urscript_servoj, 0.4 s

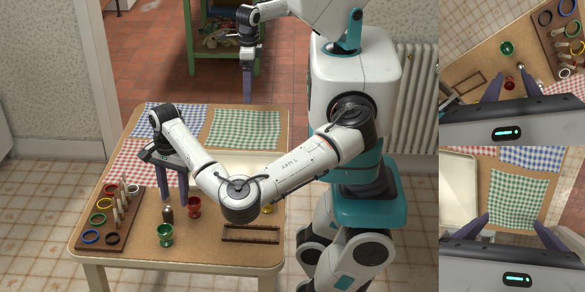R joints 92 74 -79 130 99 -99 57, 332 -298 169, 0 0 -100, 0 -100 0, 128. L joints 73 39 -66 94 -103 103 -60, 496 207 109, 0 0 -100, 93 -36 0, 52. Torso joints 364. Base. Camera 206 1231 1017, 13 -81 -58, -99 -12 -5
servoj([1.6097, 1.2977, -1.3844, 2.2757, 1.7236, -1.7330, 0.9913]) # right
rq_move(0) # right
servoj([1.2750, 0.6772, -1.1573, 1.6352, -1.7916, 1.8022, -1.0548]) # left
rq_move(152) # left
set_torso([0.364])
set_base([0.000, 0.000, 0.0000])

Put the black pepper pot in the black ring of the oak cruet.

servoj([1.6087, 1.2967, -1.3853, 2.2718, 1.7240, -1.7332, 0.9886]) # right
servoj([1.2756, 0.6746, -1.1583, 1.6310, -1.7914, 1.8032, -1.0565]) # left
set_base([0.027, 0.000, -0.0188])
